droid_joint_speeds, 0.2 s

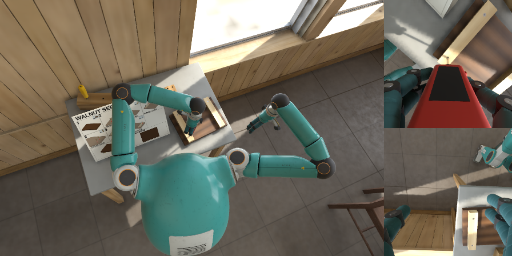R joints 103 135 -59 132 122 -93 -83, 282 -411 235, 0 0 -100, -34 94 0, 110, tips 0 -64 146, 12 63 146, -12 63 147. L joints 138 32 -79 111 -70 83 75, 323 -80 182, 1 -1 -100, 84 -54 1, 35, tips 0 26 145, 12 -26 146, -12 -26 146. Torso joints 374. Base. Camera -142 99 1359, 36 -14 -92, -14 -99 9

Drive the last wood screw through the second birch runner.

[0.00, 0.00, 0.00, 0.00, 0.00, 0.00, 0.00, 0.13, 0.000, 0.000, 0.000, 0.000, 0.000, 0.000, 0.000, 0.000, 0.000, -0.01, 0.00, -0.01, 0.00, -0.01, -0.01, 0.00, 0.84, 0.000, 0.000, 0.000, 0.000, 0.000, 0.000, 0.000, 0.000, 0.000, 0.000, 0.000, 0.000, 0.00]
